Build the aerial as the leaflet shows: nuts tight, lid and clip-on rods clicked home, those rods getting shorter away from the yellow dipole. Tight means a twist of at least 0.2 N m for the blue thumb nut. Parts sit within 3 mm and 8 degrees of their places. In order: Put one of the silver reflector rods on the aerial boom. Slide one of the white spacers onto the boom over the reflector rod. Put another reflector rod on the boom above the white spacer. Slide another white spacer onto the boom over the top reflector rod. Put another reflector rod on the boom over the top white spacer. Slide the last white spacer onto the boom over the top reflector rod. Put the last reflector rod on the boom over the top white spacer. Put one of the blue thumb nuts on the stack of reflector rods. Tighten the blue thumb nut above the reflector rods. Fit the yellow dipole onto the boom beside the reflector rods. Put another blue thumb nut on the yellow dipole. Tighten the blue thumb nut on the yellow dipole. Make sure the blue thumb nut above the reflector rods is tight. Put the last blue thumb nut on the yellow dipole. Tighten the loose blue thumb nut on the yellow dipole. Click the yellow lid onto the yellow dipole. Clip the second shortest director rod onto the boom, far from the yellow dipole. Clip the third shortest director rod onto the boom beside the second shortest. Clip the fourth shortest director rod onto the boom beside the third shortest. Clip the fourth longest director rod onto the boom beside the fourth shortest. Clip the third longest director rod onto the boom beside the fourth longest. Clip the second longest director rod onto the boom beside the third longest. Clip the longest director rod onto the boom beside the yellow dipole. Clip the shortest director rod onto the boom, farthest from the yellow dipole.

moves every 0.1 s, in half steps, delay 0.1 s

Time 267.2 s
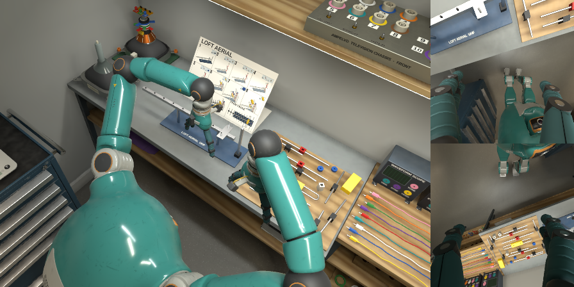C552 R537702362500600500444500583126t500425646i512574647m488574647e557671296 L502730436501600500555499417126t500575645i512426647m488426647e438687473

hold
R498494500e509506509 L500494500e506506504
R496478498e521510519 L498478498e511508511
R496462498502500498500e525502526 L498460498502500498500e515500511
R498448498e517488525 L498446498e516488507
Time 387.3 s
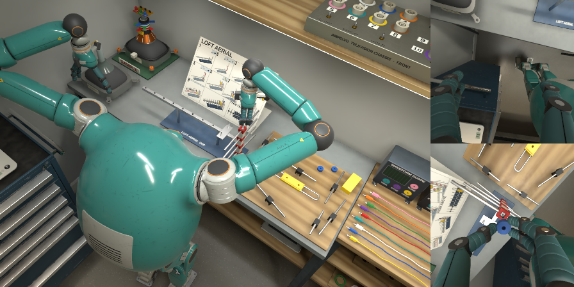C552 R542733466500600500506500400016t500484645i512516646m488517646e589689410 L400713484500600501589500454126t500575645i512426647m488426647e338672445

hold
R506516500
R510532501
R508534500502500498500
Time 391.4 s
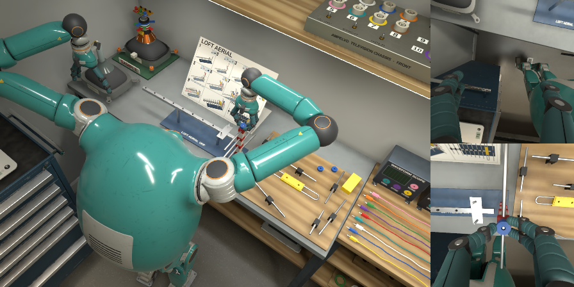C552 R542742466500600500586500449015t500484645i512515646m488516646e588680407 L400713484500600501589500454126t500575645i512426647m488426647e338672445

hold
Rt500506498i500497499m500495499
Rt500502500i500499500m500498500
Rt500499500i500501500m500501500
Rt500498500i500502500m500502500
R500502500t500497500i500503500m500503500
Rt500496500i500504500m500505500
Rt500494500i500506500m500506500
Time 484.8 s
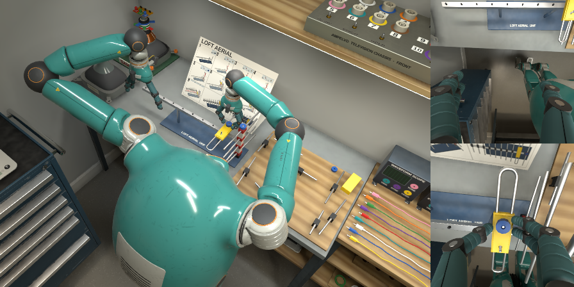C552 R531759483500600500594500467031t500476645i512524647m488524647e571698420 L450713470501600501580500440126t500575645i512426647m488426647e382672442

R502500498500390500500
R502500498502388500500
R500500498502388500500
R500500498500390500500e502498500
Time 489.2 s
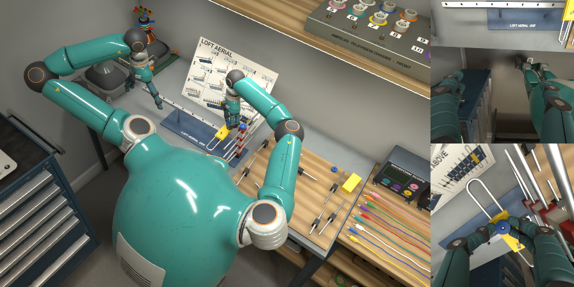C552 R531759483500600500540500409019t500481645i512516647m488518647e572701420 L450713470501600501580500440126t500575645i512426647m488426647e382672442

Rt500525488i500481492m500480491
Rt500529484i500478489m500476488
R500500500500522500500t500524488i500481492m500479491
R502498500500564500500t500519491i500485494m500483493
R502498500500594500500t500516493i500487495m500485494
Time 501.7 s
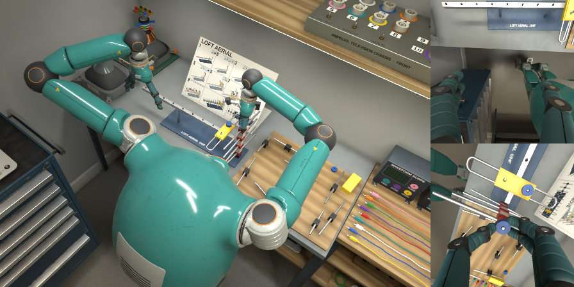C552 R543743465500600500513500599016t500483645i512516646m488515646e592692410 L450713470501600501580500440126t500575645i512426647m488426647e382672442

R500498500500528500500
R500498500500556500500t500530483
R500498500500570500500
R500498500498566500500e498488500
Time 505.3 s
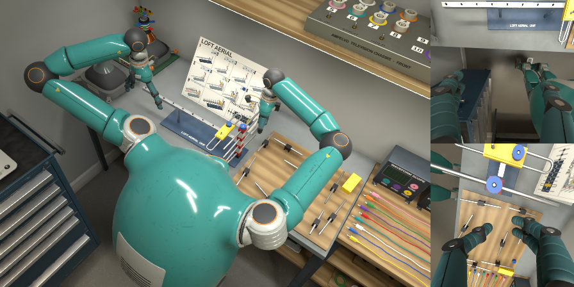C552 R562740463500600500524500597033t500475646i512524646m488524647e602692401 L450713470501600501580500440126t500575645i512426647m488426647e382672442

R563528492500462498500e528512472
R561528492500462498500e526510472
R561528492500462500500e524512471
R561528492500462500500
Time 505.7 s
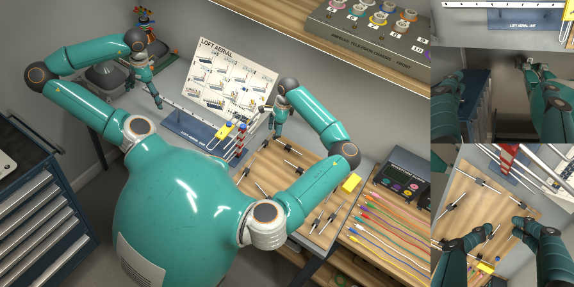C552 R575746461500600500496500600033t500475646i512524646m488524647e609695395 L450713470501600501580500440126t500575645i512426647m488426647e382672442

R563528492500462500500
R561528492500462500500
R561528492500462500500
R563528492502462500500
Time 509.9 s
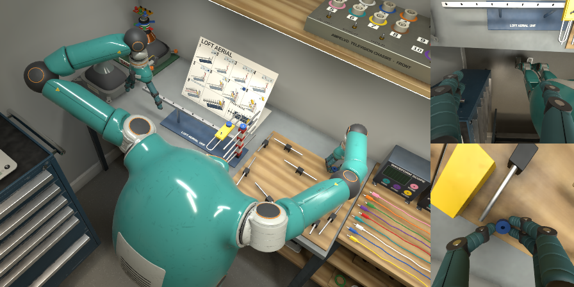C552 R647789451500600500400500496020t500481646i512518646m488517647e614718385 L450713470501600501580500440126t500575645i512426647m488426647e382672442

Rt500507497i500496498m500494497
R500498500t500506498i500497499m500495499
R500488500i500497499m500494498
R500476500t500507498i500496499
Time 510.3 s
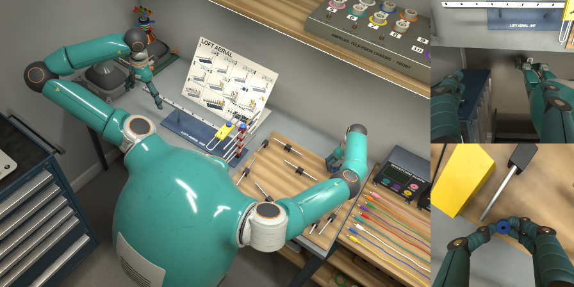C552 R647789451500600500400500496017t500483645i512517646m488516646e614718385 L450713470501600501580500440126t500575645i512426647m488426647e382672442

R500466500t500508498i500495499m500492498
R500462500
R500464502t500508497i500494498
R500472500e504478496
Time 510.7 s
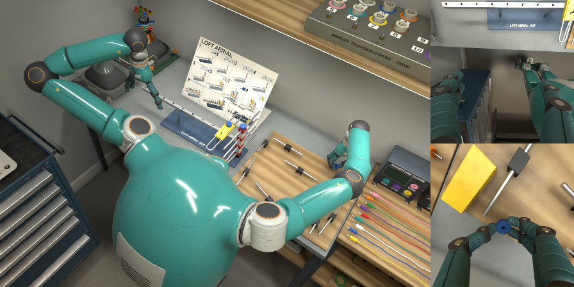C552 R647782451500600500400500496016t500483645i512516646m488516647e615714384 L450713470501600501580500440126t500575645i512426647m488426647e382672442

Rt500507497i500495498
R500496500
Ri500496499
hold
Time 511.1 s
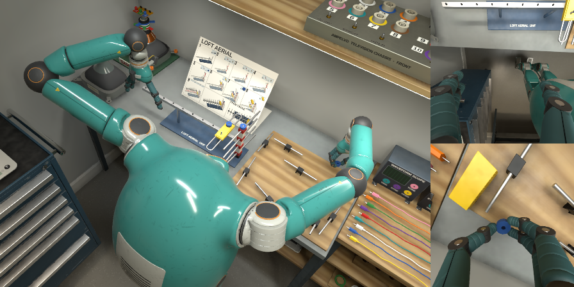C552 R647779451500600500400500496016t500483645i512516646m488516647e616712384 L450713470501600501580500440126t500575645i512426647m488426647e382672442

R496498502t500508497i500495498
R478488505500492500500
R455478507500482500500
R431466510500474500500
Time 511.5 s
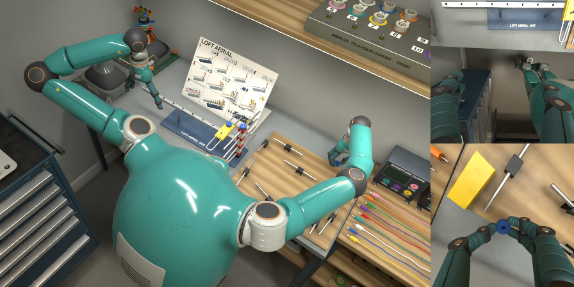C552 R645778451500600500400500494016t500483645i512516646m488516647e616711383 L450713470501600501580500440126t500575645i512426647m488426647e382672442

R411458515500466500500
R403452516500462500500
R399454516500462502500i500495499m500492497
R401454516500464502500t500509497i500494499m500491497e495474512
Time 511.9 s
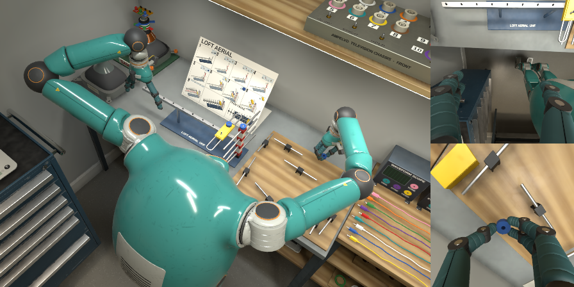C552 R627769454501600500405501470016t500483645i512516646m488516647e618707380 L450713470501600501580500440126t500575645i512426647m488426647e382672442

R401452516500462502500t500508497i500495499m500492497e491472519
R401454516500462500500e486476525
R399454516500462502500t500507497m500493497e482480531
R399454516500462502500e478478535
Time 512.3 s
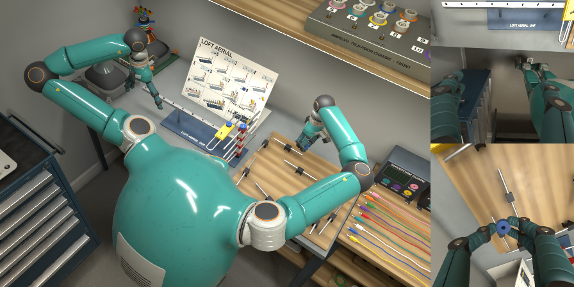C552 R606759458501600500417501445016t500483645i512516646m488516647e617702384 L450713470501600501580500440126t500575645i512426647m488426647e382672442

R401452516500462500500
R401452516500462500500
R401454516500462502500
R401454518500464502500
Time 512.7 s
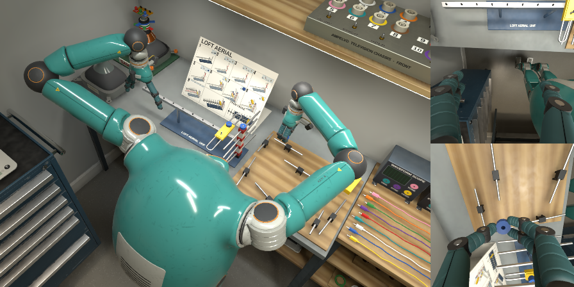C552 R584749461500600500436501423016t500483645i512516646m488516646e611697392 L450713470501600501580500440126t500575645i512426647m488426647e382672442

R401454516500464500500
R401458516500462500500
R399462516500462500500e445474547
R401474516500462502500e441478545
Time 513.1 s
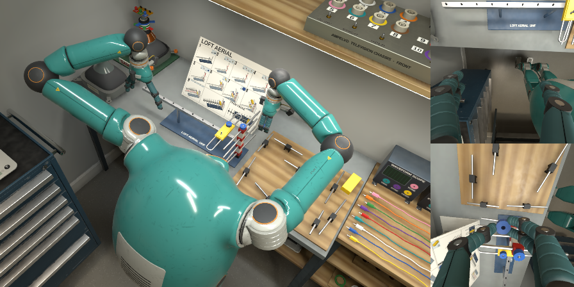C552 R562739465500600500460500408016t500483645i512516646m488516646e601692402 L450713470500600501580500440126t500575645i512426647m488426647e382672442

R401482516500462502500e437486544
R407492514500464500500e437492540
R411502513500468500500e440498538
R429510512500474500500
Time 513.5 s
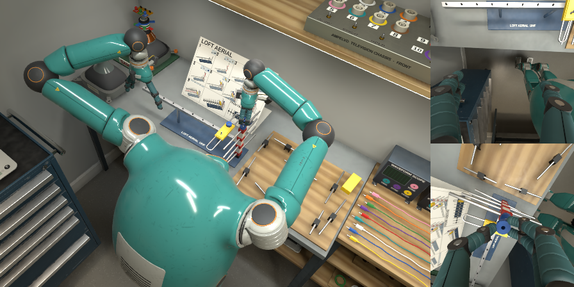C552 R541735468500600500487500401016t500483645i512516646m488516646e588689412 L450713470500600501580500440126t500575645i512426647m488426647e382672442

R447522509500480500500
R455540507502482502500
R459558508502484502500
R466556506500488500500
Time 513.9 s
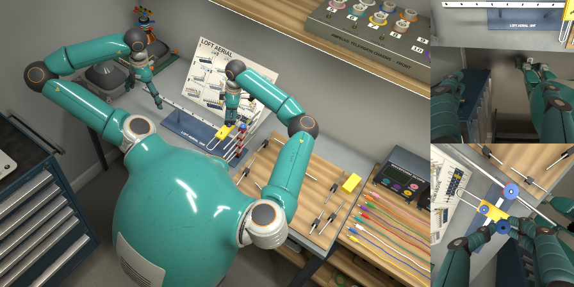C552 R528740470500600500505500400016t500483645i512516646m488516646e579691417 L450713470501600501580500440126t500575645i512426647m488426647e382672442

R474540504500490500500
R486520501
hold
hold
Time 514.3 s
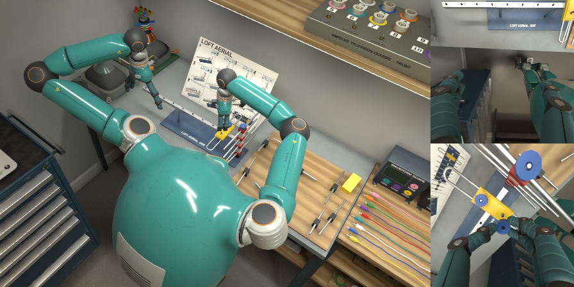C552 R522749471500600500512500401016t500483645i512516646m488516646e575696419 L450713470501600501580500440126t500575645i512426647m488426647e382672442

R506518500502500500500
R508536500
R508536500i500494498m500493498
R504526500500500498500
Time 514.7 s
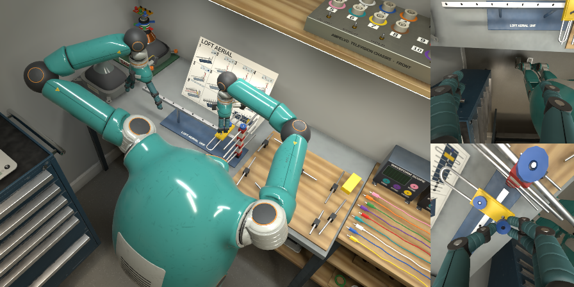C552 R523753471500600500512500401016t500483645i512516646m488516646e576699419 L450713470501600501580500440126t500575645i512426647m488426647e382672442

R502522500
R500520500
R500514500
Rt500508498
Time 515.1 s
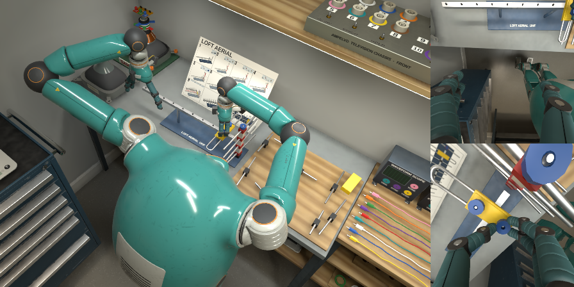C552 R523758471501600501512500401016t500483645i512516646m488516647e576702419 L450713470501600501580500440126t500575645i512426647m488426647e382672442

Rt500510497i500494498m500492498
Rt500511496i500493497m500491497
R502502500500508500500t500512496i500492497m500490497
R502502500500546500500t500511496i500493497m500491497e502494500
R502502500500586500500
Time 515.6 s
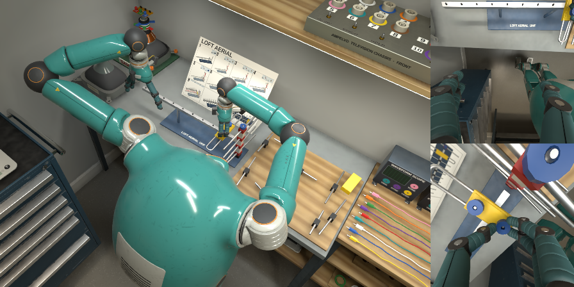C552 R523758471500600501510501400015t500483645i512515645m488515646e576702419 L450713470501600501580500440126t500575645i512426647m488426647e382672442

R502502500500606500500
R502502500498610500500
R502502498498610500500e500498500
R502502498500610500500
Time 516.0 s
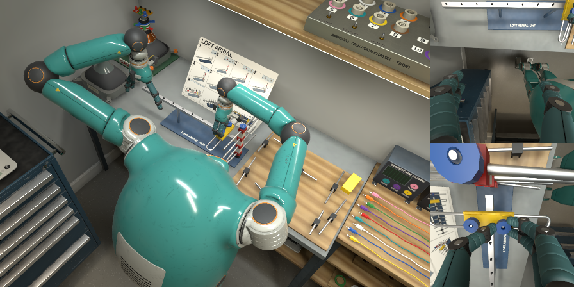C552 R523758471501600500443501418015t500483645i512515645m488515646e576702419 L450713470501600501580500440126t500575645i512426647m488426647e382672442

R502502498500610500500
R502502498498610500500e500498500
R502502498498610500500
R502502498498610500500
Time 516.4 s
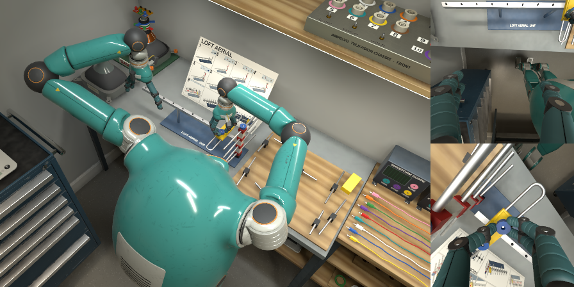C552 R524758471500600500401500485015t500483645i512515645m488515647e576701419 L450713470501600501580500440126t500575645i512426647m488426647e382672442

R502502498498610500500
R502502498498610500500e500498500
R502502498500608500500
R502502498500608498500
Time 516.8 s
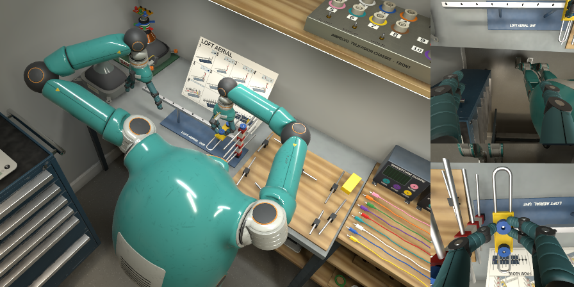C552 R524759471500600499422500562015t500483645i512515645m488516647e577701419 L450713470501600501580500440126t500575645i512426647m488426647e382672442

R500502500498608500500
R500502500498610500500e500498500
R502502500500610500500
R500502500500610500500
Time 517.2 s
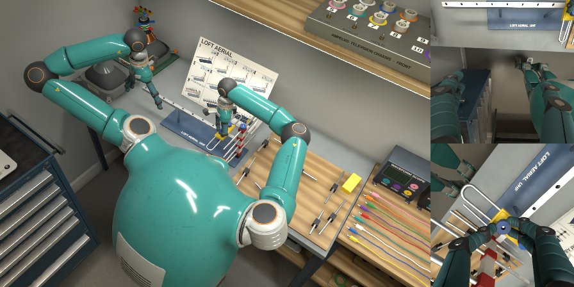C552 R523759471500600499490501600015t500484645i512515645m488516647e577701419 L450713470501600501580500440126t500575645i512426647m488426647e382672442

R500502500498610500500
R502502500498610500500e500496500
R502502500500608500500
R502502500500608500500
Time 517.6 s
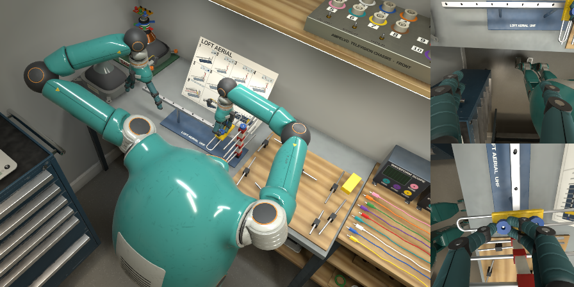C552 R523759471499600500566501575015t500483645i512515645m488515646e577701419 L450713470501600501580500440126t500575645i512426647m488426647e382672442

R502502500498608500500
R502502500498610500500e498496500
R502502500500610500500
R502502500500602500500
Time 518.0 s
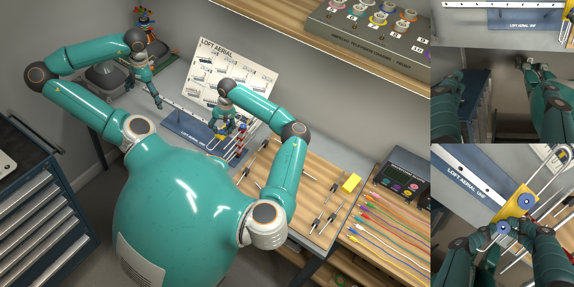C552 R523759471499600500600501504015t500483645i512515645m488515646e577701419 L450713470501600501580500440126t500575645i512426647m488426647e382672442

R502502500500564500500
R502502500498524500500
hold
hold
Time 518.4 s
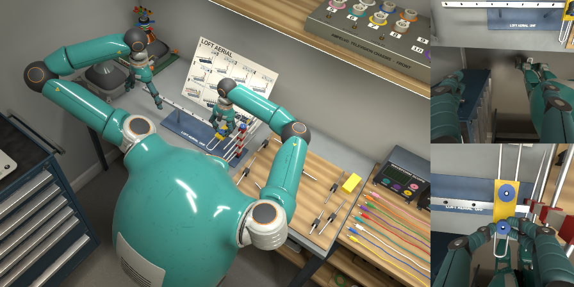C552 R523759471499600501590501456015t500483645i512515645m488515646e576701419 L450713470501600501580500440126t500575645i512426647m488426647e382672442

Rt500509497i500495499m500493498
Rt500503499i500498499m500498499
Rt500499500i500501500m500501500
Rt500498500i500502500m500502500
Rt500497500i500504500m500503500
Rt500496500i500505500m500505500
Rt500494500i500507501m500507500
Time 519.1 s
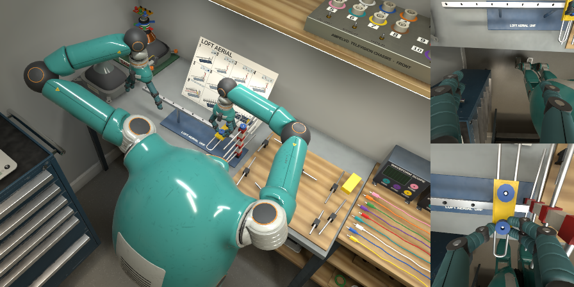C552 R523759471499600500590501456020t500480646i512517645m488517646e576701419 L450713470501600501580500440126t500575645i512426647m488426647e382672442

Rt500496500i500505501
hold
hold
R500500500500492500500
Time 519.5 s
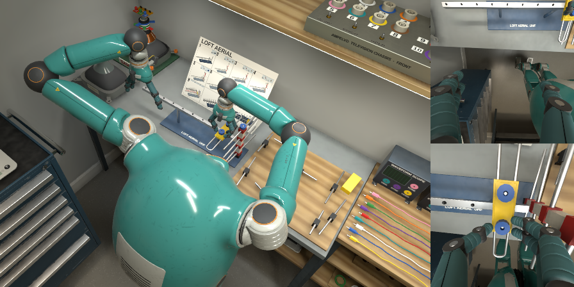C552 R523759471499600500590501456031t500475646i512523646m488523647e576701419 L450713470501600501580500440126t500575645i512426647m488426647e382672442

R500500498502454500500
R498500498502414500500
R500500498500394500500e500496500
R500500498500390500500
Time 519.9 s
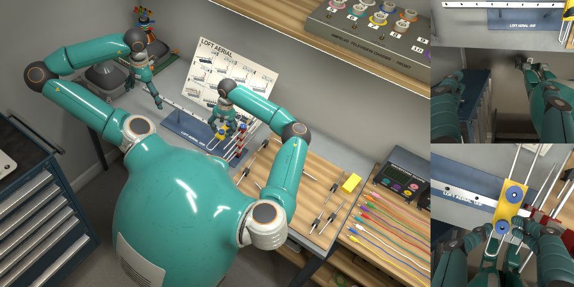C552 R523759471499600501599501488031t500475646i512523646m488524647e577701418 L450713470501600501580500440126t500575645i512426647m488426647e382672442

R502498500500388500500
R500500500500390500500
R500500500502390500500e502498500
R502500498502390500500
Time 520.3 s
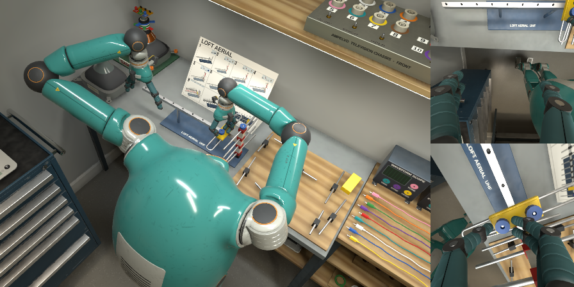C552 R523759471499600500576501565031t500475646i512523646m488524647e577701418 L450713470501600501580500440126t500575645i512426647m488426647e382672442

R502500498500390500500
R502500500500388500500
R500500502500388500500e498498500
R502500500500388500500
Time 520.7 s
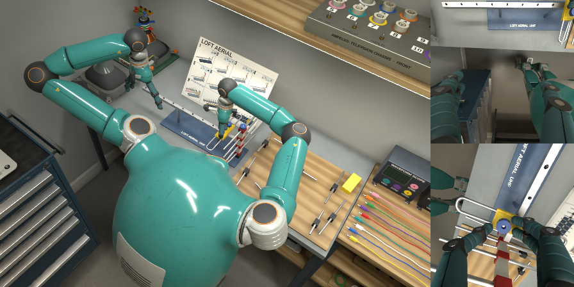C552 R524759470500600499504501600031t500475646i512523646m488524647e577702418 L450713470501600501580500440126t500575645i512426647m488426647e382672442

R502500500500388500500
R502500502500390500500
R500500502500390500500e498496500
R500500500500390500500
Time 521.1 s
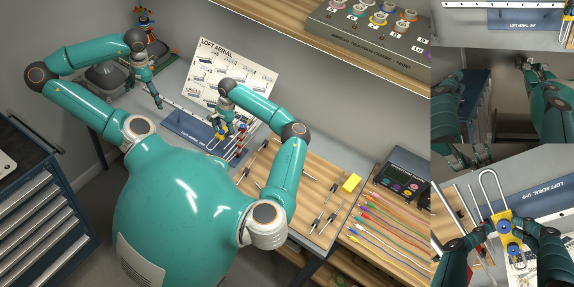C552 R524759471500600499429501570031t500475646i512523646m488524647e576702419 L450713470501600501580500440126t500575645i512426647m488426647e382672442

R500500502502390500500
R500500502502388500500
R500500502500388500500e500496500
R500500502500390500500
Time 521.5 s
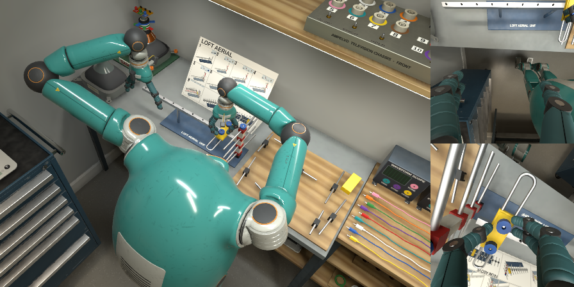C552 R524759471501600500400501495031t500475646i512523646m488524647e576702419 L450713470501600501580500440126t500575645i512426647m488426647e382672442

R500500502500388500500
R498500500500388500500
R498500500500390500500e500496500
R498500500500390500500
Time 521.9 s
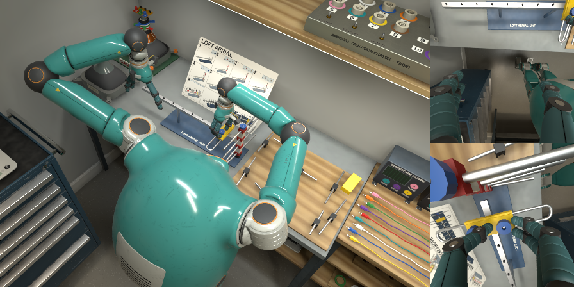C552 R524759471501600500436501423031t500475646i512523646m488524647e576702419 L450713470501600501580500440126t500575645i512426647m488426647e382672442

R498500500502390500500
R498500500502388500500
R500500500500388500500e500496498
R498500500500396500500
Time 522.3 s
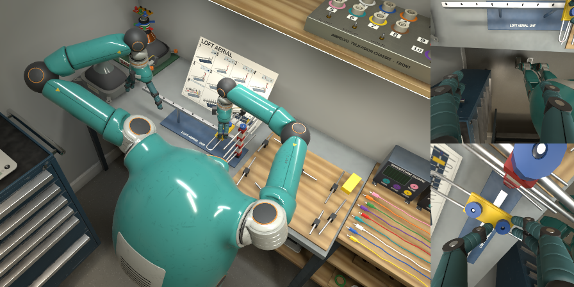C552 R523759471501600501514501401031t500475646i512523646m488524647e576702419 L450713470501600501580500440126t500575645i512426647m488426647e382672442

R498500500500436500500
R500502500500476500500
hold
R500498500
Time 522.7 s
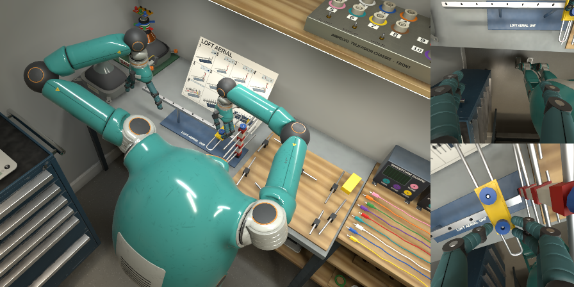C552 R523759471500600501560500420031t500475646i512523646m488524647e576701419 L450713470501600501580500440126t500575645i512426647m488426647e382672442

hold
hold
Rt500505500i500496500m500495500
hold
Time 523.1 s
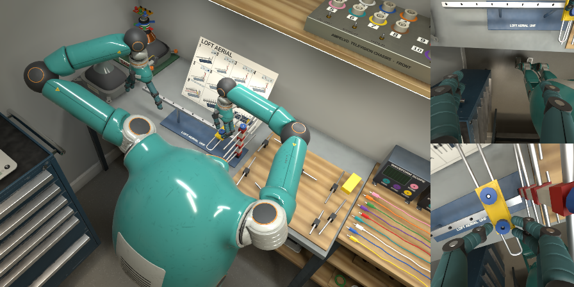C552 R523758471500600501560500420031t500475646i512523646m488524647e576701419 L450713470501600501580500440126t500575645i512426647m488426647e382672442

Rt500505500m500495500
Rt500505500i500496500m500495500
Rt500505500i500496500m500495500
Rt500500499
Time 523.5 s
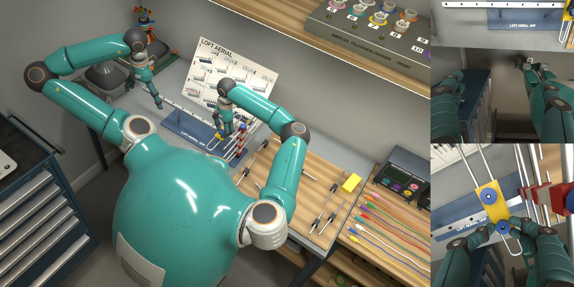C552 R523758471500600501560501420021t500481646i512519646m488518647e576701419 L450713470501600501580500440126t500575645i512426647m488426647e382672442

Rt500506497i500497499m500496498
Rt500518492i500490496m500488495
Rt500527487i500483493m500481492
Rt500531483i500479490m500477489
R500500498500526500500m500476489
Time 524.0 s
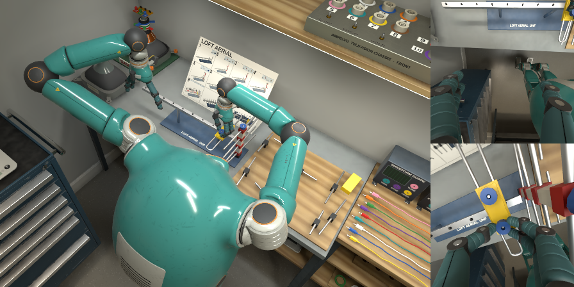C552 R523759471500600501560500420016t500483645i512515645m488516646e576701419 L450713470501600501580500440126t500575645i512426647m488426647e382672442

R502500498500570500500t500529484i500480491
R502500498500600500500t500528485i500481492m500477490
R502500498500610500500e500496500
R502500498500612500500
